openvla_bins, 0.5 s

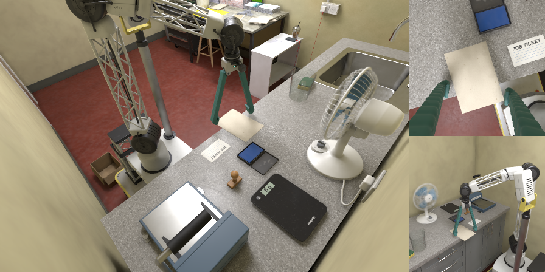R 144 -107 1124, 10 70 71, -94 31 -17, 168. Camera 781, -9 -69 -72

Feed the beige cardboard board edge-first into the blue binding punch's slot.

114 119 139 122 82 82 233
